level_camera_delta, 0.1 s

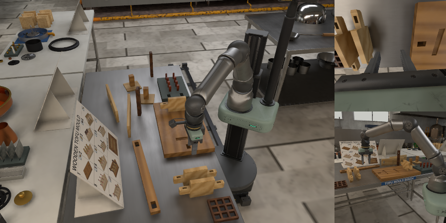R 102 831 831, 0 100 1, -21 -1 98, 46. Base. Camera 969, 0 61 79, 100 1 0

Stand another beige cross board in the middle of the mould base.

R507505451500500500500 B500500500
